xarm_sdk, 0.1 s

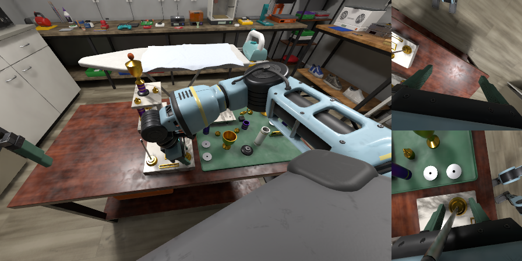R 466 -115 45, -8 -38 -92, -97 25 -1, 56. L 477 265 246, 0 0 -100, 0 100 0, 110. Base. Head -26 49. Camera 208 -34 507, 59 -28 -76, -44 -90 0
right.set_servo_cartesian([466.4, -115.2, 45.4, -179.2, -22.7, -104.7])
right.set_gripper_position(436)
left.set_servo_cartesian([476.7, 264.8, 246.0, -180.0, 0.0, -180.0])
left.set_gripper_position(850)
base.move(0.0, 0.0, 0.0)
head.move(-25.9, 49.2)

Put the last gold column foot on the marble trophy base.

right.set_servo_cartesian([466.0, -115.2, 46.0, -179.2, -22.6, -104.6])
right.set_gripper_position(464)
left.set_servo_cartesian([476.8, 264.7, 246.0, -180.0, 0.0, -180.0])
base.move(-0.1, -0.1, 0.0)
